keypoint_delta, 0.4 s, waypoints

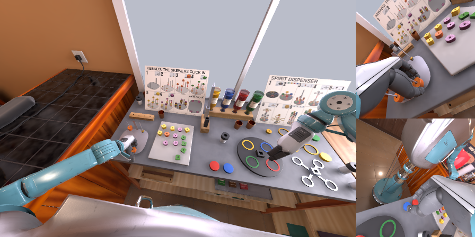R 356 419 185, 0 100 0, -89 0 -46, 10, tips 15 29 124, 16 65 125, 6 44 74. L -239 586 292, 0 100 0, -5 0 -100, 23, tips 15 -28 124, 22 -67 126, 4 -65 126. Base. Head 9 49. Camera 621, 0 75 66, 100 0 0

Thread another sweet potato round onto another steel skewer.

R500500500504500502496500498t499500500i499500500m500500499 L500454500499499485501499515t500510500i500491500m500489500 E500500
